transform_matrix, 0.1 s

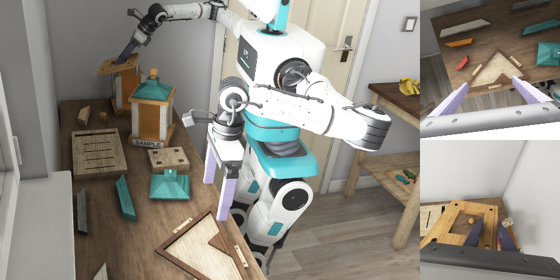R 552 -436 239, 59 -11 -80, -18 -98 1, 39. L 344 499 235, 6 0 -100, 2 -100 0, 128. Base. Camera 553 1229 816, -21 -84 -49, -98 20 8
right matrix: 0.786 -0.176 0.593 0.552 -0.137 -0.984 -0.111 -0.436 0.603 0.006 -0.798 0.239; gripper: 0.039
left matrix: 0.998 0.024 0.059 0.344 0.024 -1.000 -0.001 0.499 0.059 0.002 -0.998 0.235; gripper: 0.128
base: 0.000 0.000 0.000

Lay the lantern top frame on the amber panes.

right matrix: 0.721 -0.064 0.690 0.547 -0.044 -0.998 -0.047 -0.461 0.692 0.003 -0.722 0.237; gripper: 0.000
left matrix: 0.998 0.024 0.059 0.344 0.024 -1.000 0.000 0.499 0.059 0.001 -0.998 0.235
